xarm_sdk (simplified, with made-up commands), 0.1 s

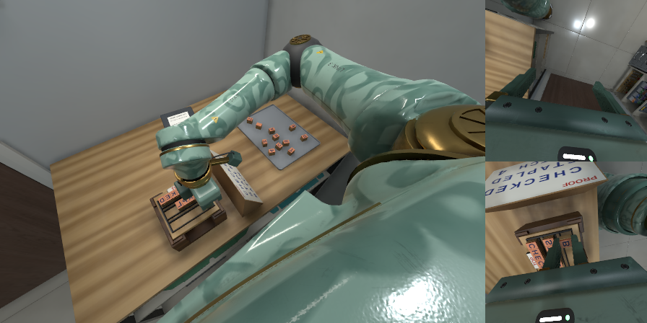R 333 -96 111, -1 0 -100, -100 8 1, 21. L 334 462 348, 0 0 -100, 0 100 0, 110. Base. Head -40 56. Camera 129 -46 558, 43 -36 -83, -65 -76 0
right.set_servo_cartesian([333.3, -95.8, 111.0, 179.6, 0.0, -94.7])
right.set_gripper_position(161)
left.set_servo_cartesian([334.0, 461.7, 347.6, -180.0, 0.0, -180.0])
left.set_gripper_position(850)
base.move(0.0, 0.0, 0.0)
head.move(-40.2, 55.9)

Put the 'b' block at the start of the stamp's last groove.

right.set_servo_cartesian([332.6, -96.8, 101.6, 179.7, 0.0, -94.7])
right.set_gripper_position(0)
